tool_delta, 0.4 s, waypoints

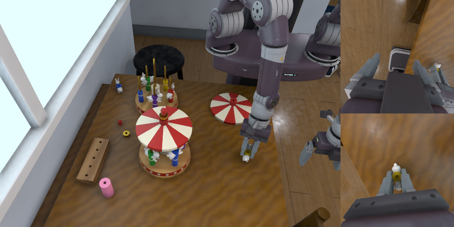R 282 791 544, -13 94 -32, -92 0 39, 24. L 470 703 446, 0 100 0, -99 0 16, 94. Base. Camera 829, 0 73 68, 100 0 0

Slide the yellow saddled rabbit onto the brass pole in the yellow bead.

R504571459479500559476 L500501500500500500500 B500500501
